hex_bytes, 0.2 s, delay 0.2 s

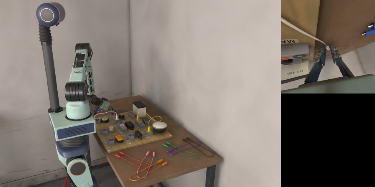R -222 850 1909, 50 62 61, -77 0 63, 20. Base. Camera 873, 0 35 94, 100 1 0

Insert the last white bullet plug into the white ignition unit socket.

800800800800800800FFF800800800
